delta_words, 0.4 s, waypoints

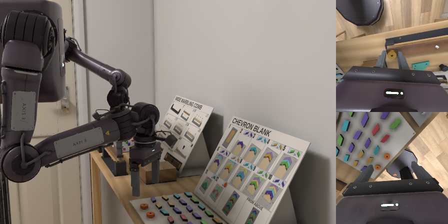R -68 419 1185, 0 100 0, -42 0 -91, 110. L -196 433 1633, 0 100 0, -7 0 100, 32. Base. Camera 531, 0 17 99, 100 1 0

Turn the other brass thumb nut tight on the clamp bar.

R right 0 L near 1 ccw 43 close 32 B500500500
